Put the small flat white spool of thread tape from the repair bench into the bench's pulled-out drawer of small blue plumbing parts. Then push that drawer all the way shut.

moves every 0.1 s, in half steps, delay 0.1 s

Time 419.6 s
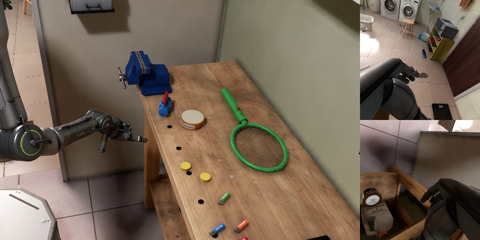C538 R471757538585547525449557565064t517499648i518610649m507552588r489548578l475547570e399683445 L308687687574565519542478412114t518513647i525376648m505376649r485375645l467377622e234681588

R474500492t500501500
hold
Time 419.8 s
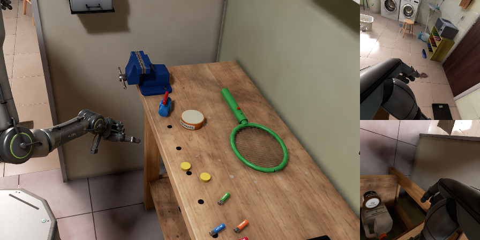C538 R466757537585547525449557565063t518500648i518610649m507552588r489548578l475547570e394683443 L308687687574565519542478412114t518513647i525376648m505376649r485375645l467377622e234681588

hold
hold
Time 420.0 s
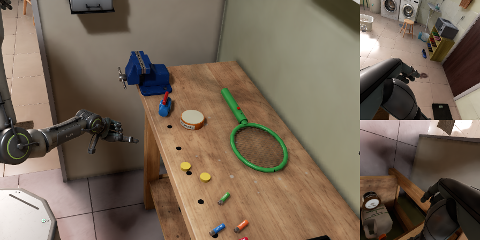C538 R465757536585547525449557565063t518501648i518610649m507552588r489548578l475547570e393683443 L308687687574565519542478412114t518513647i525376648m505376649r485375645l467377622e234681588

hold
hold
